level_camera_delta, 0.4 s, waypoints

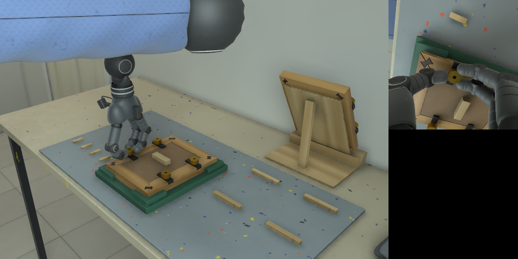R -192 551 972, 1 100 0, 50 0 86, 13, tips 0 -20 159, 15 16 159, -15 17 160. Base. Camera 614, -1 44 90, 100 1 0

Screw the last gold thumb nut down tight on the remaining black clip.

R500500500500497500498t500501500i500499500m500499500 B500500500
